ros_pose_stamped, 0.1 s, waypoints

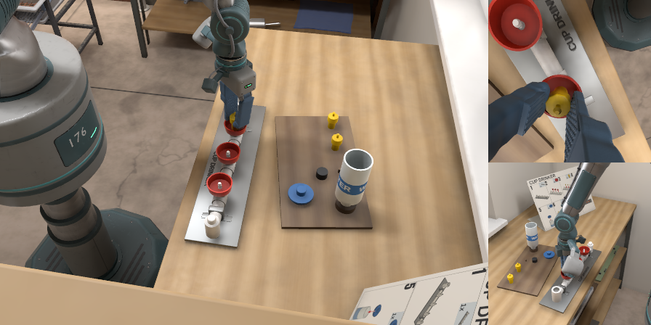R 481 153 92, 0 0 -100, -82 57 0, 24. Base. Camera 763 -561 795, -22 62 -75, 94 33 0
pose: {position: {x: 0.4810, y: 0.1528, z: 0.0918}, orientation: {x: 0.464, y: -0.886, z: 0.001, w: 0.001}}
gripper: {position: 0.0236}
base: {forward: 0.0000, left: 0.0000, turn_left: 0.000}

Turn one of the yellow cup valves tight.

pose: {position: {x: 0.4901, y: 0.1572, z: 0.0924}, orientation: {x: 0.007, y: -1.000, z: 0.003, w: -0.003}}
gripper: {position: 0.0004}
base: {forward: 0.0005, left: -0.0001, turn_left: 0.000}
